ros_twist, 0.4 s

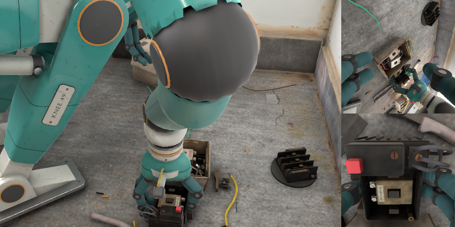R 206 -300 27, -1 0 -100, -75 67 0, 62, tips 0 -48 146, 12 32 147, -12 31 146. L 372 -25 195, 8 -71 -70, 31 -65 70, 60, tips 0 39 146, 12 -39 147, -12 -38 147. Camera -85 -719 651, 46 64 -61, 81 -59 0

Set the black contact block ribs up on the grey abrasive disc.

right_twist: {linear: {x: 0.000, y: 0.000, z: -0.025}, angular: {x: 0.00, y: 0.00, z: 0.00}}
right_gripper: {position: 0.047}
right_thumb: {thumb_x: 0.000, thumb_y: 0.000, thumb_z: 0.000}
right_index: {index_x: 0.000, index_y: 0.000, index_z: 0.000}
right_middle: {middle_x: 0.000, middle_y: 0.000, middle_z: 0.000}
left_twist: {linear: {x: 0.000, y: 0.000, z: 0.000}, angular: {x: 0.00, y: 0.00, z: 0.00}}
left_gripper: {position: 0.060}
left_thumb: {thumb_x: 0.000, thumb_y: 0.000, thumb_z: 0.000}
left_index: {index_x: 0.000, index_y: 0.000, index_z: 0.000}
left_middle: {middle_x: 0.000, middle_y: 0.000, middle_z: 0.000}
